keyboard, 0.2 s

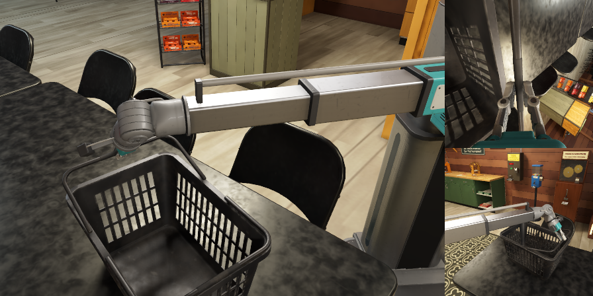R -254 540 778, -41 74 53, -45 -67 59, 10. Camera 1578, 0 56 83, 100 0 0

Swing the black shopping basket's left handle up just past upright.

> d6 r20 s8 i6 j5 x3
